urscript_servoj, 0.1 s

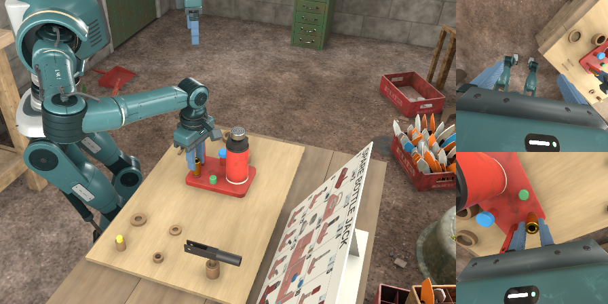R joints 75 83 -84 113 -95 82 -106, 372 -405 75, 0 0 -100, -70 -71 0, 25. L joints 120 4 -98 82 -60 89 -104, 413 -54 287, 0 0 -100, 0 -100 0, 110. Torso joints 406. Base. Camera 296 -1338 828, 14 78 -61, 99 -17 0
servoj([1.3005, 1.4505, -1.4705, 1.9638, -1.6635, 1.4302, -1.8423]) # right
rq_move(196) # right
servoj([2.0872, 0.0745, -1.7149, 1.4377, -1.0473, 1.5483, -1.8222]) # left
rq_move(0) # left
set_torso([0.406])
set_base([0.000, 0.000, 0.0000])

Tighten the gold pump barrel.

servoj([1.2871, 1.4508, -1.4561, 1.9637, -1.6638, 1.4311, -1.5465]) # right
rq_move(254) # right
set_base([0.000, 0.000, 0.0004])
